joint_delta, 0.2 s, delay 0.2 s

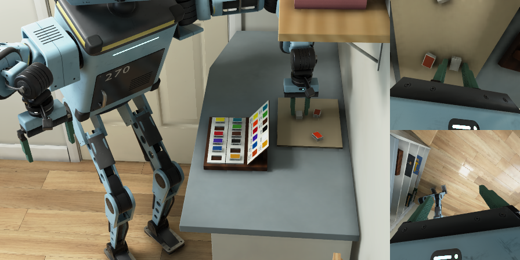R joints 15 118 25 108 118 -90 27, 420 -426 277, 0 0 -100, 0 -100 0, 110. L joints 124 68 -111 100 89 -75 -7, 485 422 32, 0 1 -100, -63 -78 0, 34. Torso joints 386. Base. Camera 1687 -822 1286, -66 44 -61, 59 81 -5

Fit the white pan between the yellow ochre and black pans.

L495499500498498504499500 B500500500
